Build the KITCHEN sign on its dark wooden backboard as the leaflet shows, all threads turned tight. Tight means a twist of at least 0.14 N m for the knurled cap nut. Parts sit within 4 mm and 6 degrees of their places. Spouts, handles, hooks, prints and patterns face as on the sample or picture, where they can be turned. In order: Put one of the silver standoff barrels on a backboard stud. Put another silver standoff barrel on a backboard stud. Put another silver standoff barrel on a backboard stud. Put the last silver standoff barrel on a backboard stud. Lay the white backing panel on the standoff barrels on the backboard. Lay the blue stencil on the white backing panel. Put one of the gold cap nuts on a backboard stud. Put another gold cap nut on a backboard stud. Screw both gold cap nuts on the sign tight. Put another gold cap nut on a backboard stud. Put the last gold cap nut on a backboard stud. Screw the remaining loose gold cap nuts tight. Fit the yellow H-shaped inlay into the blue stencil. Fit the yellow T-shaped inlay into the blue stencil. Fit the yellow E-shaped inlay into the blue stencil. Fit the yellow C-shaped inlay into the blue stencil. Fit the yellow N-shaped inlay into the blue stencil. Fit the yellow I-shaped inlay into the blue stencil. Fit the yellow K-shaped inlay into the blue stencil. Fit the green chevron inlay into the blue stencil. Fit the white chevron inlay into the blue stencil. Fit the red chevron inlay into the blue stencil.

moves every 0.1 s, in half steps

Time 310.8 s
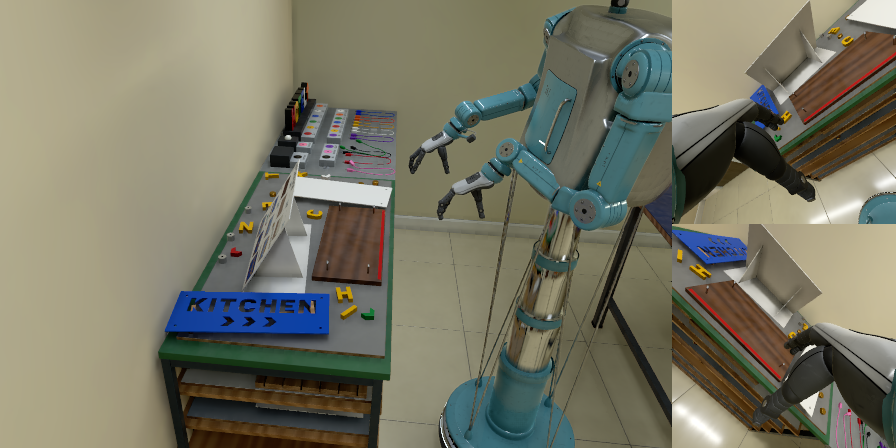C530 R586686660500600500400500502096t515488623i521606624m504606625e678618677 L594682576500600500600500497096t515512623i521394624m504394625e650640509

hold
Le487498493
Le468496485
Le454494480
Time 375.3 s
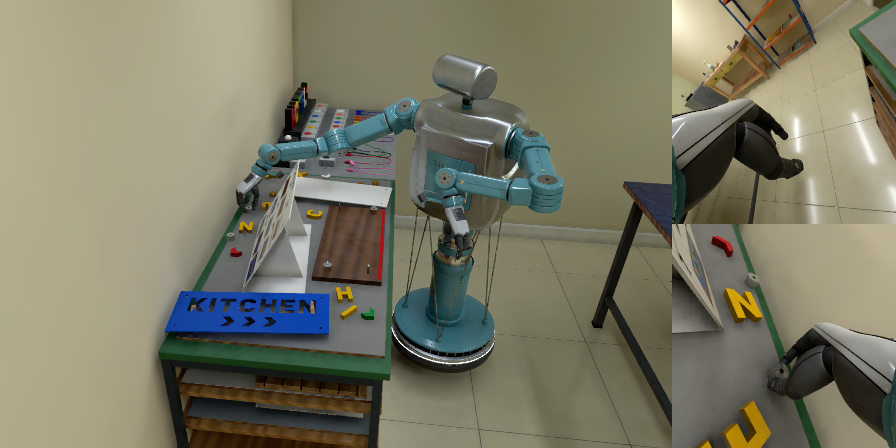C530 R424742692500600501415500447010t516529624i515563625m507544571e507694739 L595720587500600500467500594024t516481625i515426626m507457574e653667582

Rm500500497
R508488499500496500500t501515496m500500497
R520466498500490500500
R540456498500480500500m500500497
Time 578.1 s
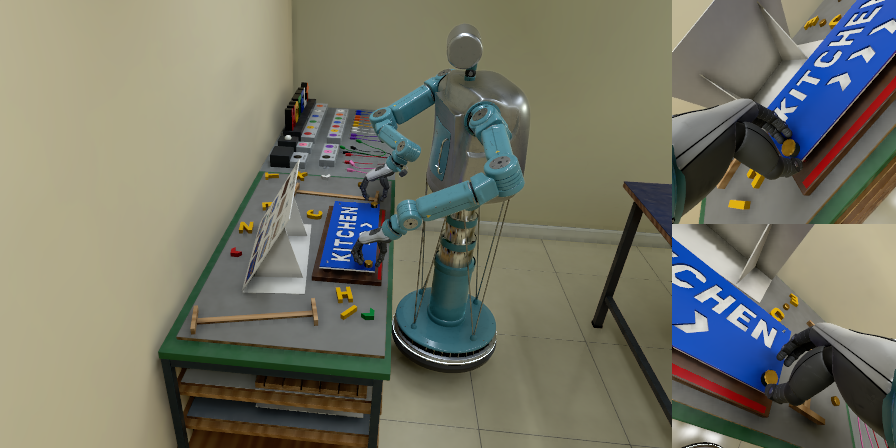C530 R543724683500600501404500528041t515519624i523574625m506575625e554675748 L531730587498600501596503473036t515479624i524428626m506428625e618651576

L498500502502452502500
L500500500500452500500
L500500500500448500500
L498500500500442500500
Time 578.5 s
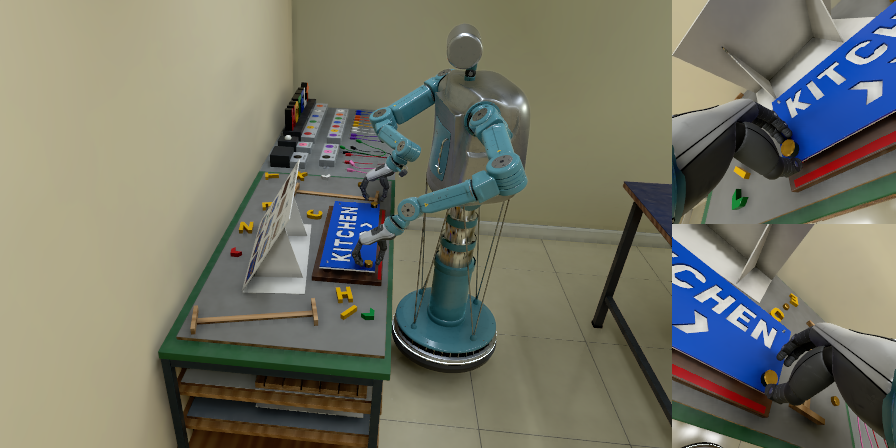C530 R543724683500600501404500528041t515519624i523574625m506575625e554675748 L531730588497600500600503508036t515479624i524428626m506428625e620650575

L498500500500440500500
L498498498500432502500e478512504
L500500498498416502500
L498498500498414502500
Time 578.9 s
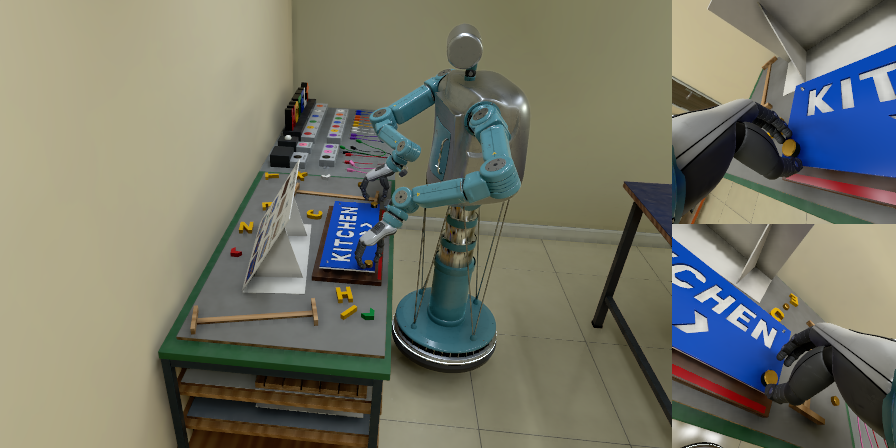C530 R543724683500600501404500528041t515519624i523574625m506575625e554675748 L531730588497600498582504558036t515479624i524428626m506428625e616652576

L498500502500426500500
L500500500500450500500
hold
hold
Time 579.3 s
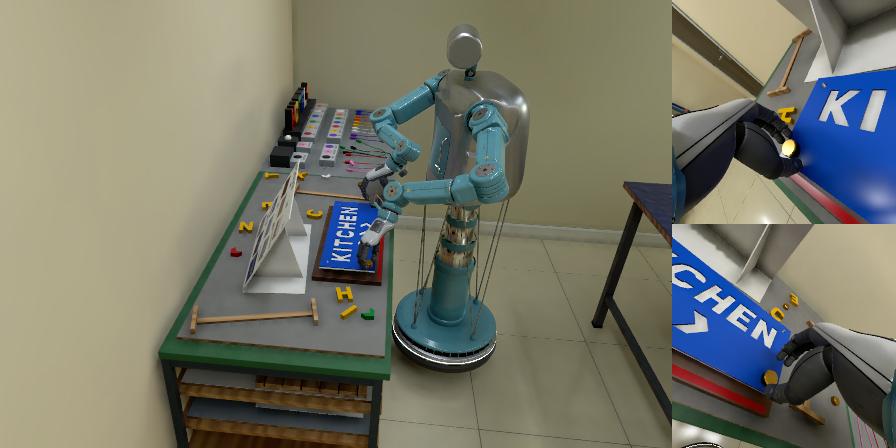C530 R543724683500600501404500528041t515519624i523574625m506575625e554675748 L531730588497600497561504579036t515479624i524428626m506428625e610657578

hold
hold
L498500500500504498500t500496500i500504500m500503500
L498500500500512498500t500491500i500510500m500509500
L500500498500528500500t500496499i500503499m500502499
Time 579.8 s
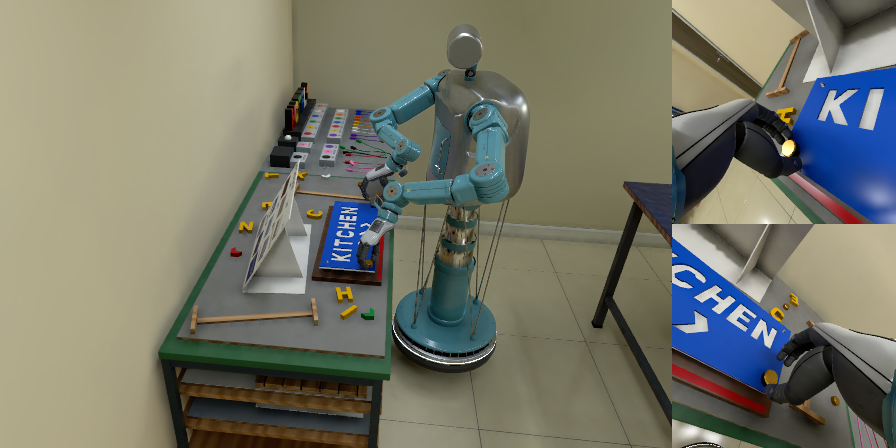C530 R543724683500600501404500528041t515519624i523574625m506575625e554675748 L531730588498600497564503576029t515475624i524432626m506431626e610657578

L502502498500548500500t501486497i499507498m500506498
R500500500 L502502500500572500500t500501500i500505500m500504500
L500500500500586500500t499503501i500499501m500504501
L500500498502580500500t500493498i499502499m500502499
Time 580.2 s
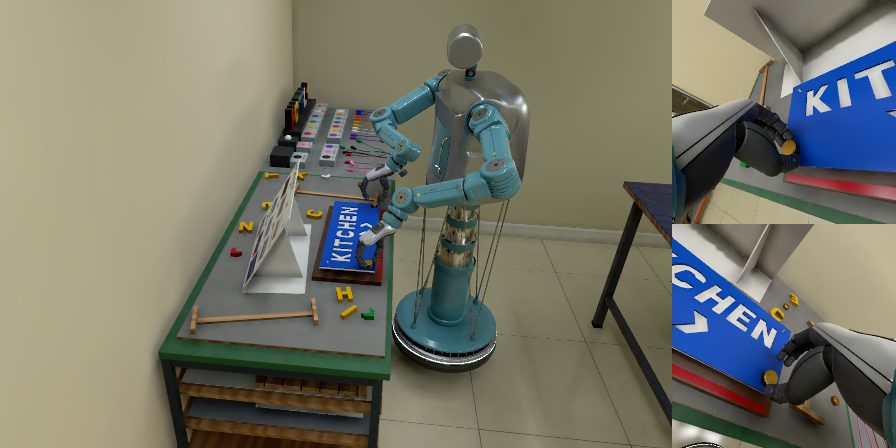C530 R543724683500600501404500528041t515519624i523574625m506575625e554675748 L531730587497600498592503539023t516473624i524436626m507435626e617652576

L502502500502568500500t502478493i498508496m499507496
L502500502500558500500t503469487i498515494m499513493
L500498500500554500500t503471489
L498498500500552500500i498516495m500514494
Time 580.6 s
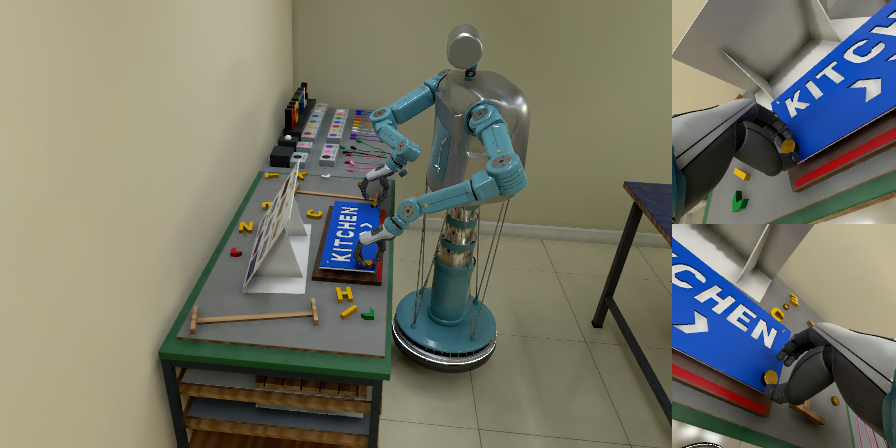C530 R543724683500600501404500528041t515519624i523574625m506575625e554675748 L531731587498600500600502496018t516469623i524436625m506436624e620650575

L498498500500550500500
L498500500500550500500t502472488
L500500500500554500500
L500500500500564500500
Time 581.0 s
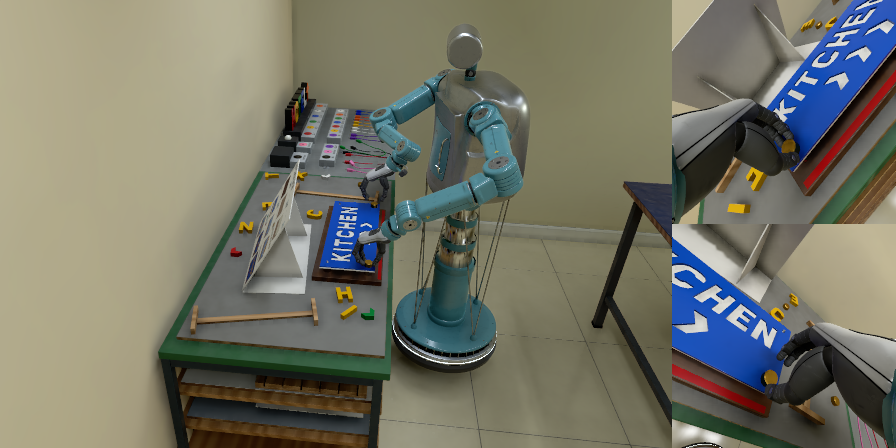C530 R543724684500600501404500528041t515519624i523574625m506575625e554675748 L531731587498600501592502461018t516469623i524436625m506436624e617651576

L498498502502572502500e461522510
L498498502502582502500
L498498502500592500500
L498500502500598500500
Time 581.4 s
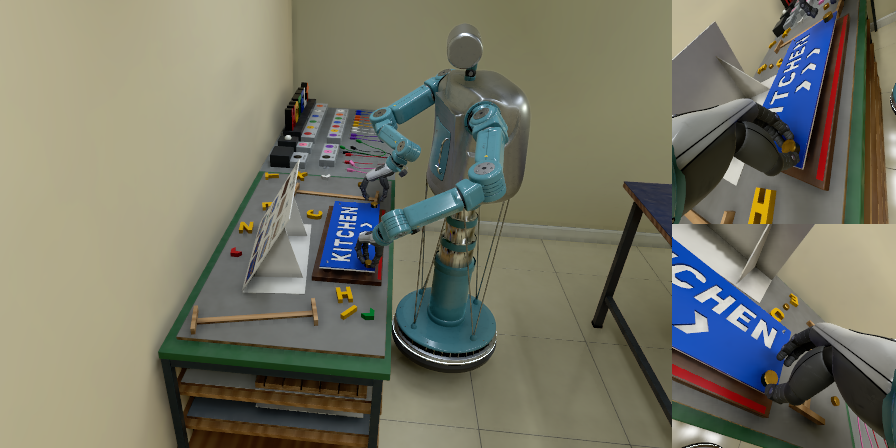C530 R543724683500600501404500528041t515519624i523574625m506575625e554675748 L531731587498600503556503417018t516469623i524436625m506436624e606657579

L498500502500600500500
L498500502500590500500
L498500502498572500500
L500498504498546498500
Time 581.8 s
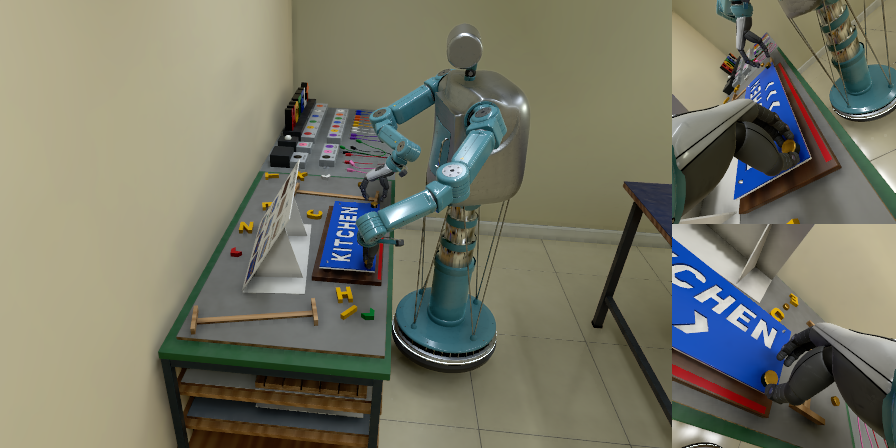C530 R543724683500600501404500528041t515519624i523574625m506575625e554675748 L531731587499600504496504400018t516469623i524436625m506436624e586663590

L500498504498522498500
hold
hold
L500500502500500500500
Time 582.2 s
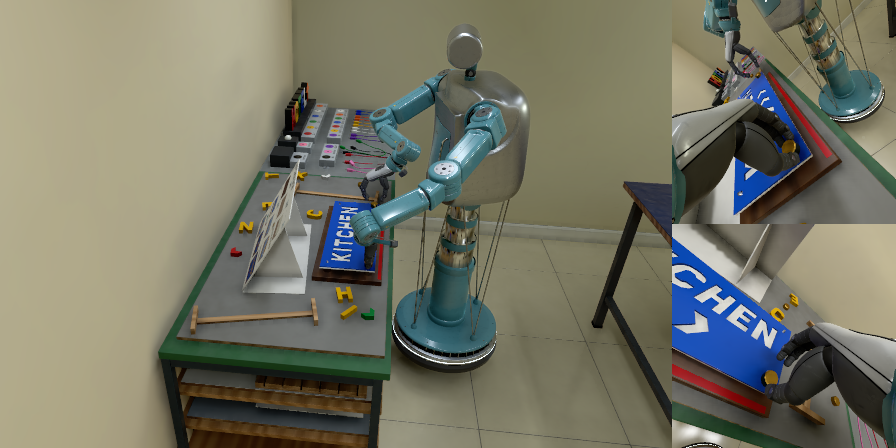C530 R543724683500600501404500528041t515519624i523574625m506575625e554675748 L531731587500600503487503401018t516470624i524437625m506437624e583663592

hold
hold
hold
L500498502498496498500t502476491i498512496m500510496
L500498502498488498500t500490498i499504499m500504499
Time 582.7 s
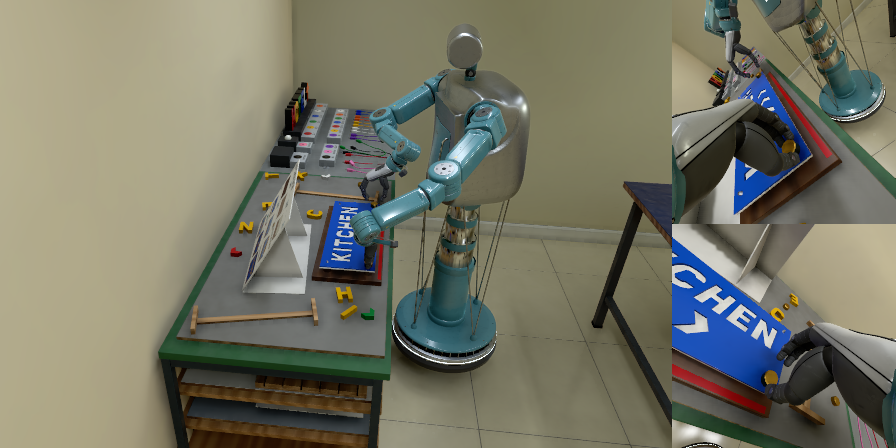C530 R543724683500600501404500528041t515519624i523574625m506575625e554675748 L531731587500600504488504401018t516470624i524437625m506437624e583663592

L500500502500470498500t500501500i500499500m500499500
L500500502500452500500t500501500i500499500
L502500500500428500500t500501500i500498500m500498500
L502500500500410500500t500501500i500498500m500498500
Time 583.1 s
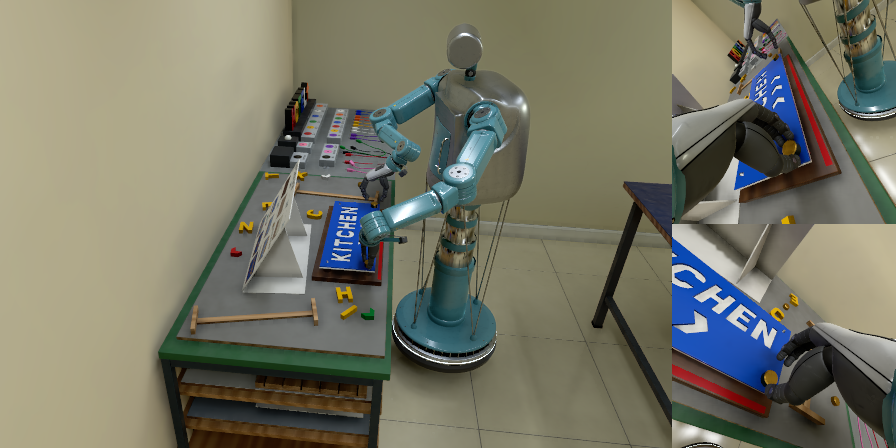C530 R543724684500600501404500528041t515519624i523574625m506575625e554675748 L531731587499600503513503401023t515473624i524435625m506435624e595662585

L502500500500400500500t500504499i500495500m500495500
L502500502500402500500t500506499i500495500m500494500
L502498500500412502500t500505500i500495500m500495501
L502500500500424502500t500502501
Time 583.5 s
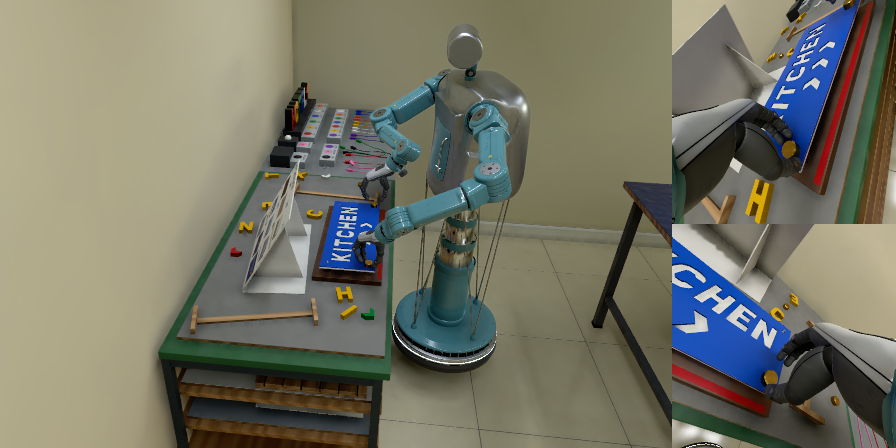C530 R543724684500600501404500528041t515519624i523574625m506575625e554675748 L531730587498600501578503437034t515478623i524430625m506429625e614655577

L502502500500432500500
L500500500500442500500
L500498502500448502500
L500500502502450502500
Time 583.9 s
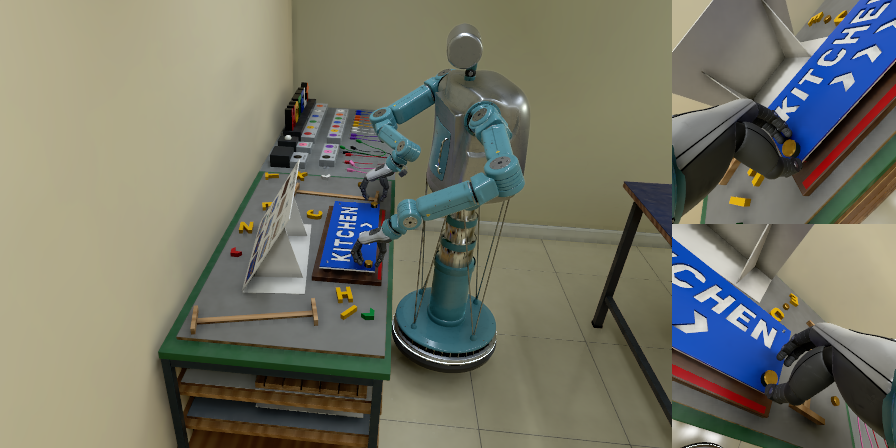C530 R543724684500600501404500528041t515519624i523574625m506575625e554675748 L531730587497600500597503476035t515478624i524428625m506428625e619650576

L500502502502450500500
L500502500500446498500
L498500498500442500500
L498498498500438502500
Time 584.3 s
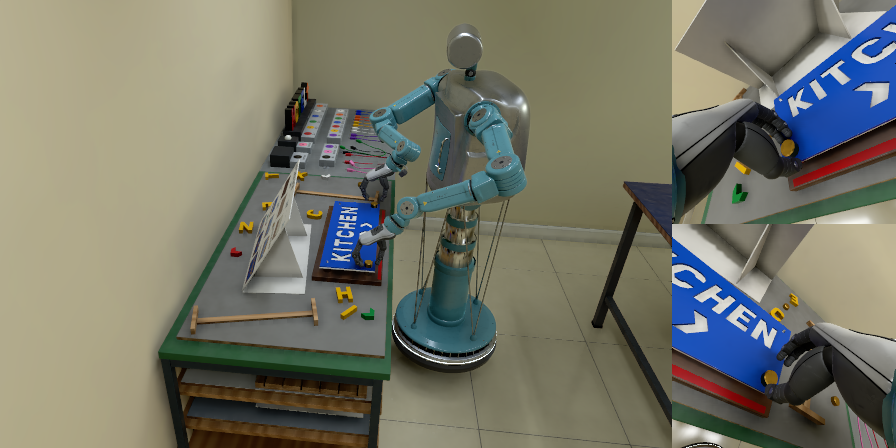C530 R543724683500600501404500528041t515519624i523574625m506575625e554675748 L531731588498600500599502514035t515478624i524428625m506428625e620650576

L498498500500428502500e478512504
L498498500498414500500
L496498500498414500500
L500500500500428500500
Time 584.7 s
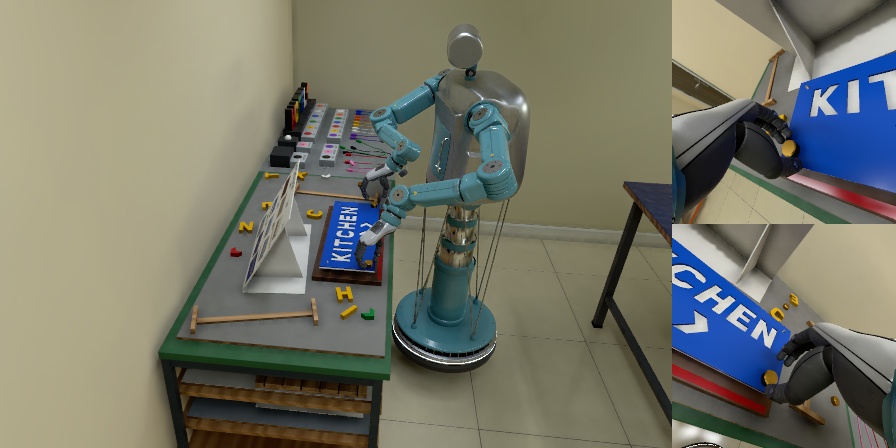C530 R543724684500600501404500528041t515519624i523574625m506575625e554675748 L531730588498600498576503565035t515478624i524428625m506428625e613655577

L500500500500454500500
L500500500500478500500
L500500500
hold
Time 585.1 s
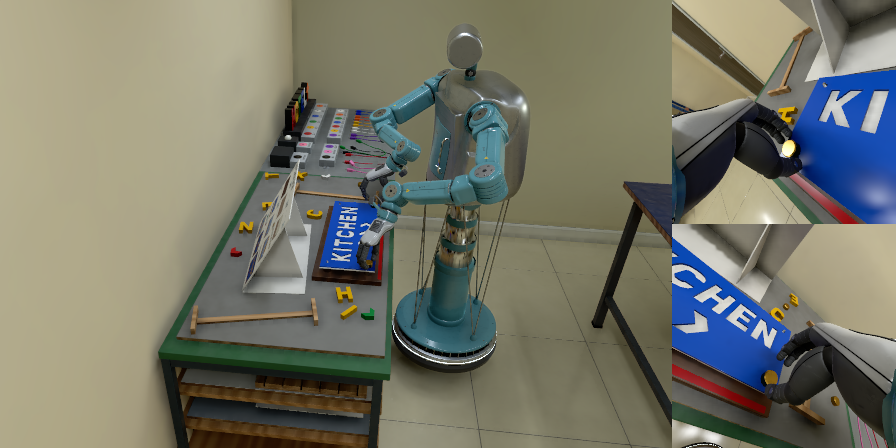C530 R543724683500600501404500528041t515519624i523574625m506575625e554675748 L531730587498600498560503580035t515478624i524428625m506428625e610658578

hold
L500502500500506500500t500496500i499503500m500503500
L500502500500514500500t500490500i499508500m500509500
L502500500500530500500t500497500i500503501m500503500
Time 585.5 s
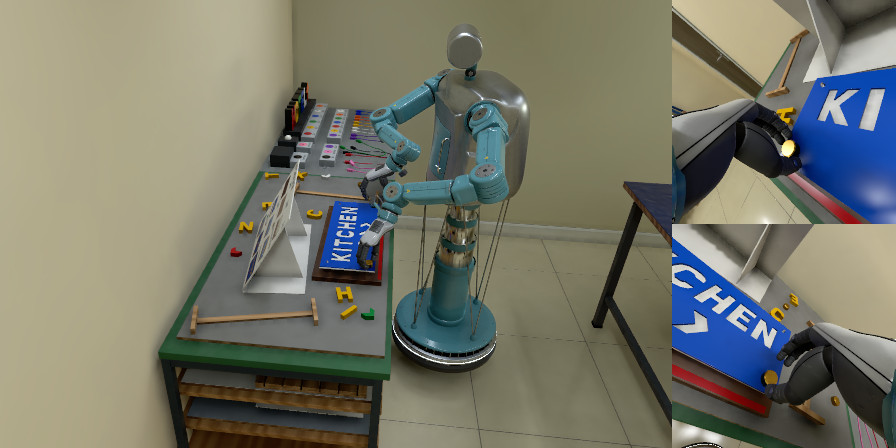C530 R543724683500600501404500528041t515519624i523574625m506575625e554675748 L531730588498600498564503577028t515475625i524431625m506431625e610658578

L502500500500548500500t501490498i500504500m500504499
L500500498500572500500t502480493i499509497m499509496
L500500498500586500500t503468488i498516495m499515494
L500500498500580500500t503469487i498515495m499515494
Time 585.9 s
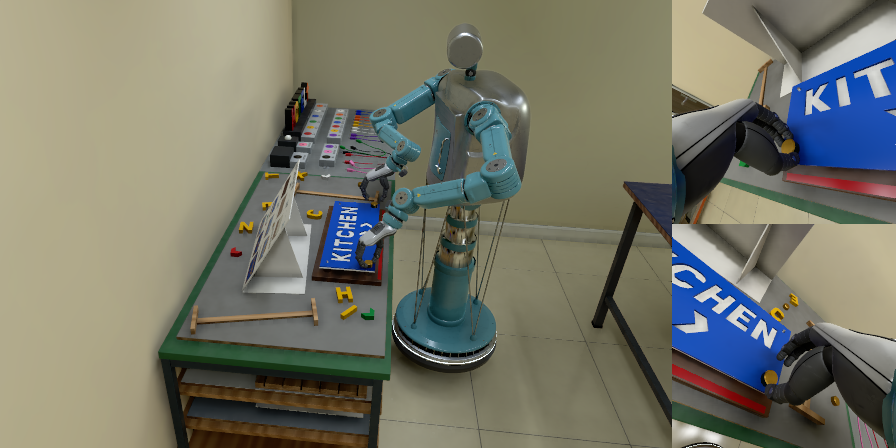C530 R543724684500600501404500528041t515519624i523574625m506575625e554675748 L531731588498600499592503539019t516469624i524435625m506435624e618652576

L500500498500566500500
L498498500500558500500
L498498500500556500500
L498500500500552502500
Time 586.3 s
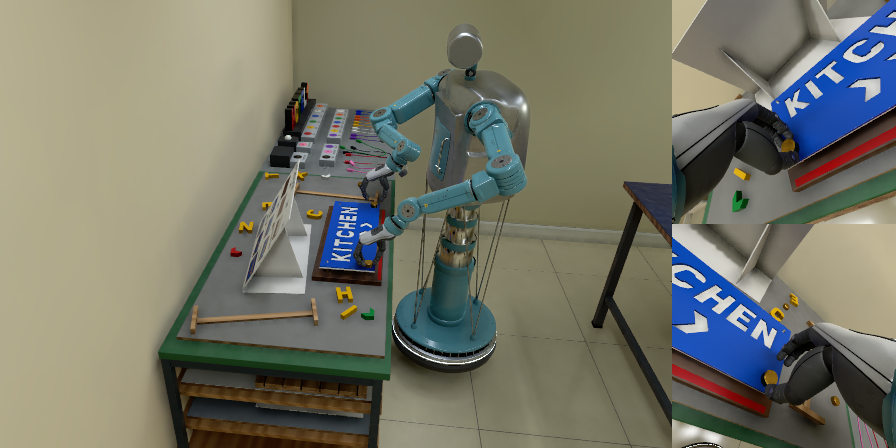C530 R543724683500600501404500528041t515519624i523574625m506575625e554675748 L531731587498600500600502496018t516468624i524435625m505435625e620650575

L498500500500550502500
L498500500500550500500
L498500500500554500500
L498500500500562500500
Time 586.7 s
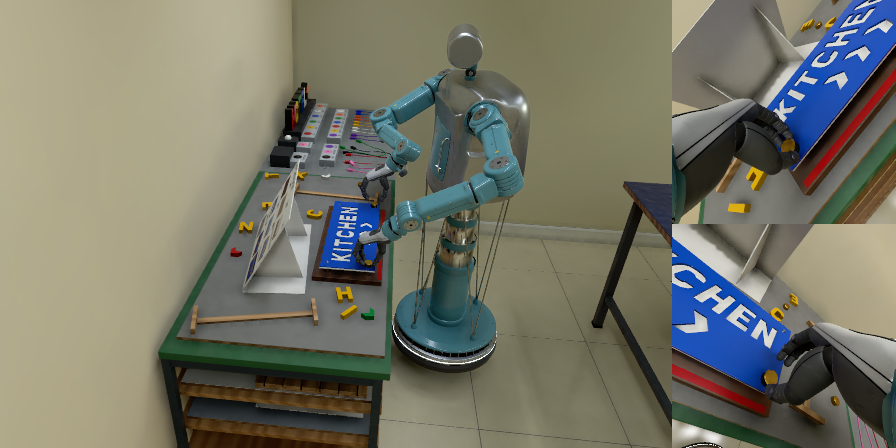C530 R543724684500600501404500528041t515519624i523574625m506575625e554675748 L531731587497600500592503461018t517468624i524435625m505436624e618651576

L496498502502572500500
L496500502502582500500t501471487e439532516
L496500502502594500500
L498498502500600500500
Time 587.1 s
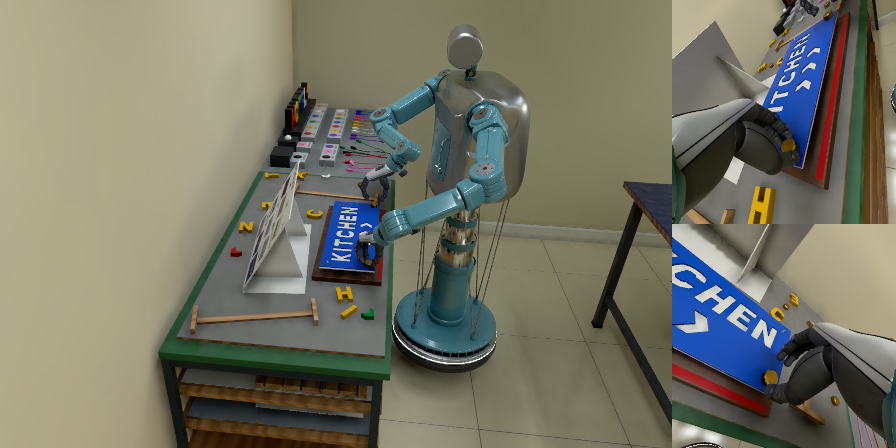C530 R543724683500600501404500528041t515519624i523574625m506575625e554675748 L531731587498600502556503417018t517468624i524435625m505436624e606658579

L498500504500602500500
L498500504500592498500
L498498504500574498500
L501498506500548498500
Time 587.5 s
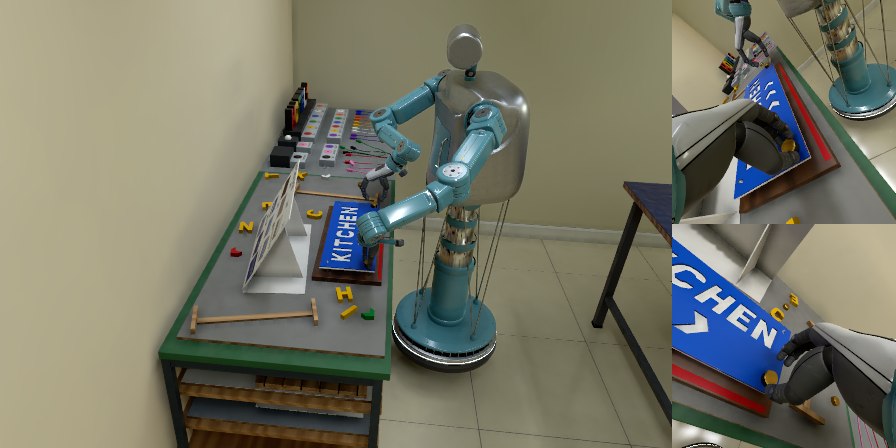C530 R543724683500600501404500528041t515519624i523574625m506575625e554675748 L531731587499600504496503400018t517468624i524435625m505436625e586663590

Lt500471488
hold
hold
L500498504500502498500
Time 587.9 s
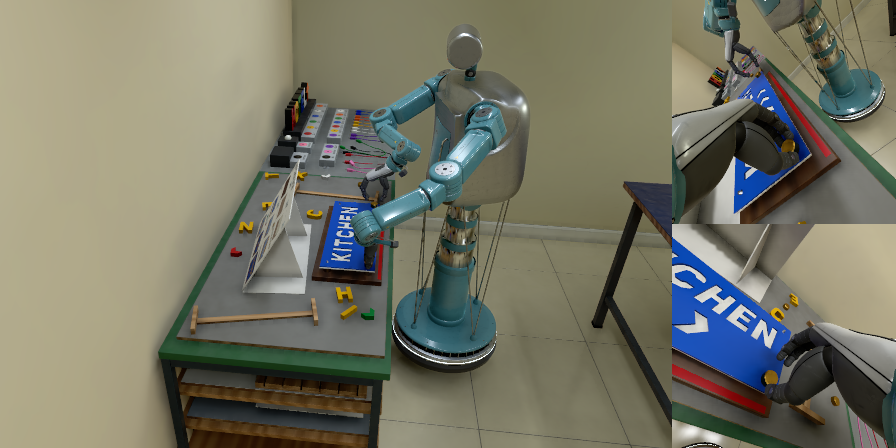C530 R543724683500600501404500528041t515519624i523574625m506575625e554675748 L531731587499600503487503401018t515469624i524436625m505436625e583663592

hold
hold
L501498506500496498500t500479492i498510497m500510496
L501498506500488498500t500494498i499503499m500503499
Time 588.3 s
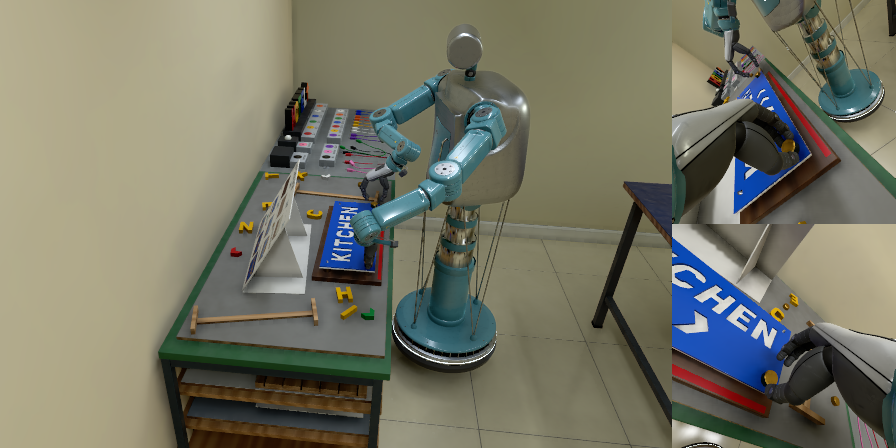C530 R543724683500600501404500528041t515519624i523574625m506575625e554675748 L531731587499600503488503401018t515469624i524435625m505436625e583663592

L500500504500472498500t500501500i500499500m500499500
L500500504500452498500t500501500i500498500m500498500
L502500502502428500500t500501500i500498500m500498500e582482448
L502500502502410500500t500501500i500497500m500497500
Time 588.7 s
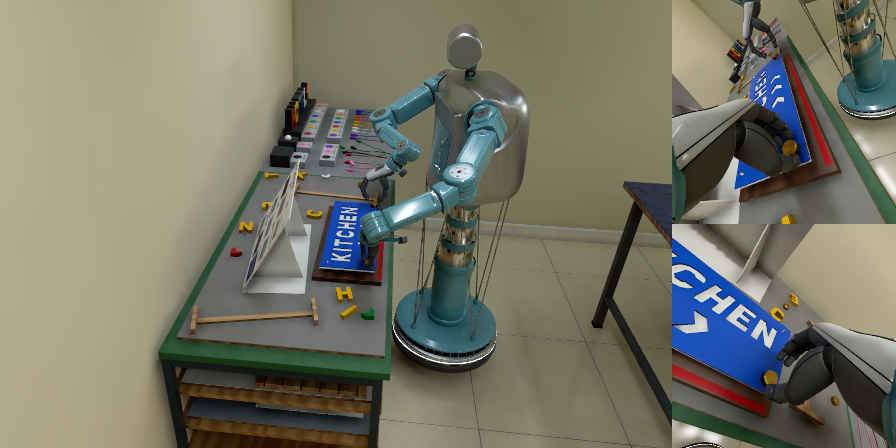C530 R543724683500600501404500528041t515519624i523574625m506575625e554675748 L530731587499600503521503402024t515473624i524434625m505434625e595662585

L504500502502402500500t500506499i500494500m500494500
L504500502500402500500t500507500m501495500
L502500502500412500500i500497500
L502500500500426500500t500502500
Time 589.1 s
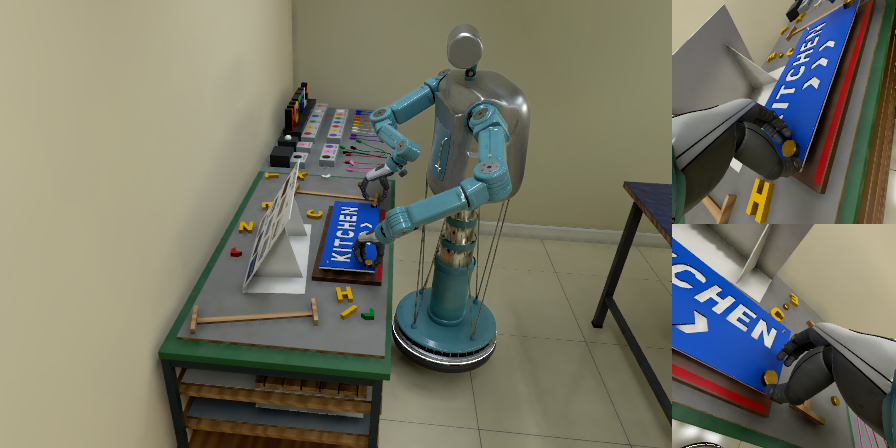C530 R543724684500600501404500528041t515519624i523574625m506575625e554675748 L531731587498600501578502437035t515479624i524428625m506428625e613654577

L502502500500434500500
L502500500500440502500t500499500
L500498502502448502500
L498498502502452500500
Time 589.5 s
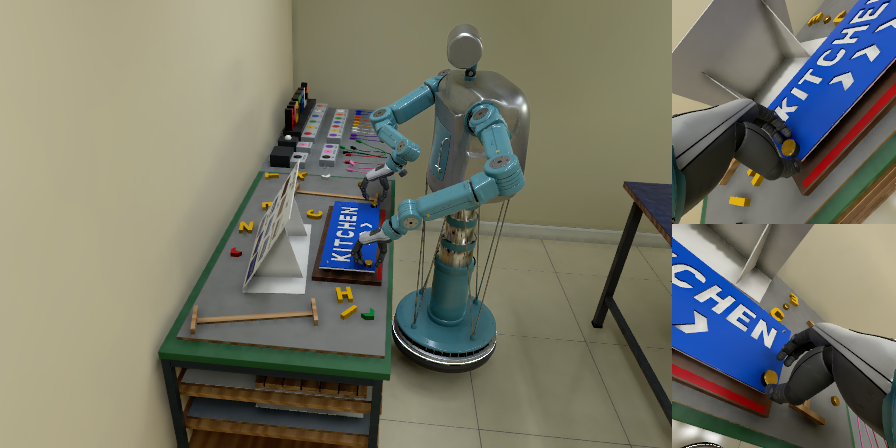C530 R543724684500600501404500528041t515519624i523574625m506575625e554675748 L531731587497600500596503472035t515479624i524428625m506428625e619650576

L500500502500452500500
L500502500500448500500
L500500500500444500500
L498500500500440500500
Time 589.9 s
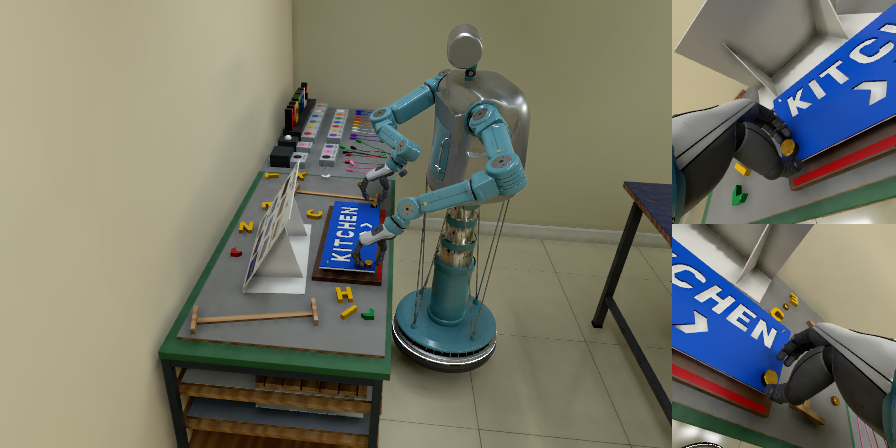C530 R543724683500600501404500528041t515519624i523574625m506575625e554675748 L531731588498600500599502512035t515478624i524428625m506428625e620650576

L496500498500432502500
L496498498498416502500
L498498500498412500500
L500498500500424500500e455526512
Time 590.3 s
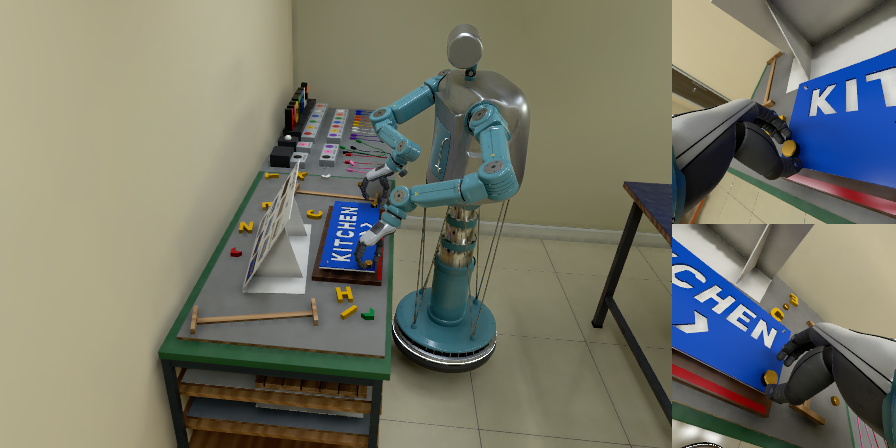C530 R543724683500600501404500528041t515519624i523574625m506575625e554675748 L531730587498600498578503562035t515478624i524428625m506428625e614655577

L500500500500448500500
hold
L500502500500494500500
hold
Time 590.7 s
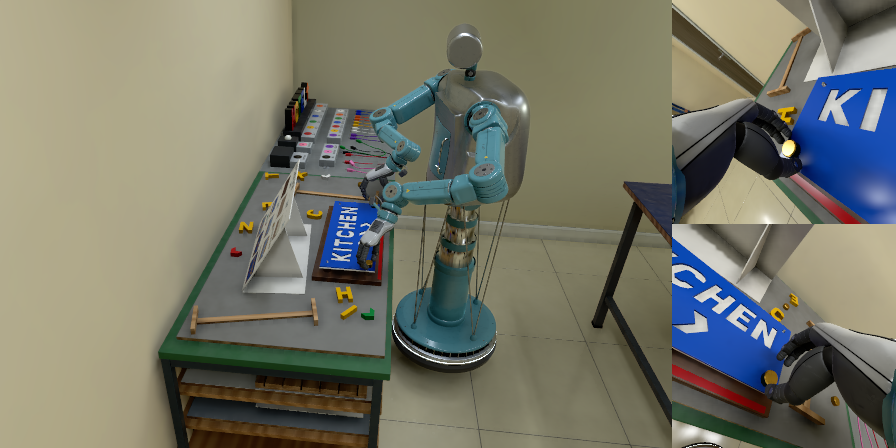C530 R543724683500600501404500528041t515519624i523574625m506575625e554675748 L531730587498600497561503579035t515478624i524428625m506428625e610657578

hold
L502500500500504500500t500499500i500501500m500501500
L502498500500512500500t500493500i500507500m500507500
L502498500500530500500t500489500i500511500m500511500
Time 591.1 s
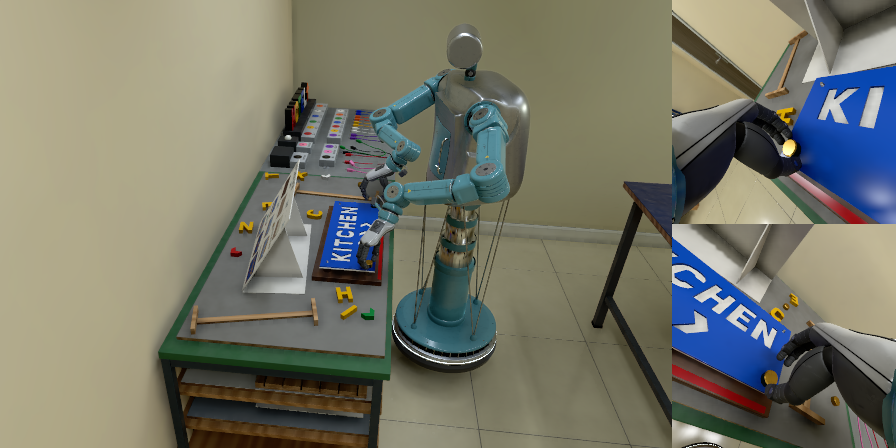C530 R543724683500600501404500528041t515519624i523574625m506575625e554675748 L531730587498600497566503575028t515475624i524432625m506432625e610657578

L500500500500548500500t500498500i500501500m501500500
L500502500500572500500t501489497i499504499m500504498
L500502500500586498500t502477492i498509497m500509496
L502500498500580500500t503470488i498515495m499514494
